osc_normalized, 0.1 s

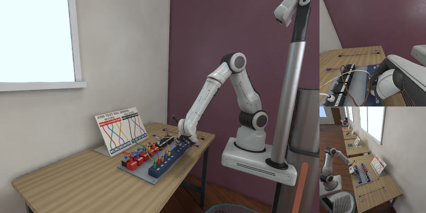R 476 116 92, 59 -20 -78, -32 -95 0, 0, tips 18 50 177, 23 79 178, 9 64 89, -14 62 79, -31 59 72. Base. Camera 69 1027 533, 52 -83 -19, -85 -53 2

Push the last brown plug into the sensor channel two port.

[0.004, -0.001, -0.009, 0.002, 0.010, 0.000, 1.00, 0.000, 0.000, 0.000, 0.000, 0.000, 0.000, 0.000, 0.000, 0.000, 0.000, 0.000, 0.000, 0.000, 0.000, 0.000, 0.000, 0.000, 0.000]
